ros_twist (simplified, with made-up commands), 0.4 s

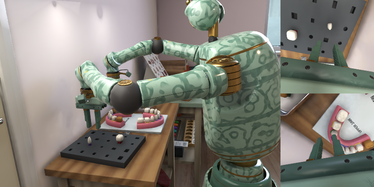R 610 -90 92, 0 0 -100, -81 58 0, 26. L 592 213 87, 0 0 -100, 99 -12 0, 32. Base. Camera 191 987 432, 25 -93 -26, -97 -24 -5

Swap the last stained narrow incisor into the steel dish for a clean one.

right_twist: {linear: {x: 0.002, y: 0.068, z: -0.023}, angular: {x: -0.01, y: -0.01, z: 0.09}}
right_gripper: {position: 0.026}
left_twist: {linear: {x: 0.004, y: 0.090, z: -0.025}, angular: {x: 0.00, y: -0.01, z: 0.53}}
left_gripper: {position: 0.032}
cmd_vel: {linear: {x: 0.000, y: 0.000}, angular: {z: 0.000}}
